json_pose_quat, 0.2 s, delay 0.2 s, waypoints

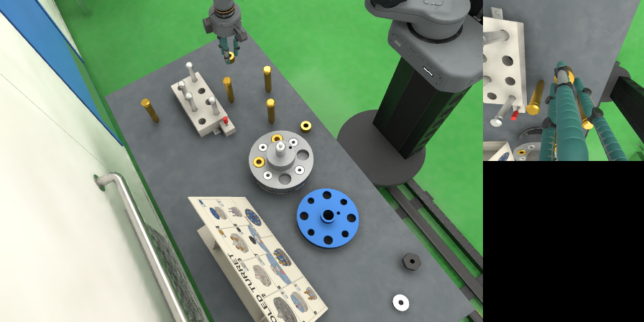R 571 -380 141, 5 -5 -100, -63 -78 1, 37. Base. Camera 877 462 1122, -12 -42 -90, -86 49 -11
{"arm": {"position": [0.571, -0.380, 0.141], "rotation": [0.016, 0.943, -0.332, 0.033], "gripper": 0.037}, "base": [0.000, 0.000, 0.000]}

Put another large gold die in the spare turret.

{"arm": {"position": [0.568, -0.284, 0.165], "rotation": [0.017, 0.940, -0.340, 0.029], "gripper": 0.028}}
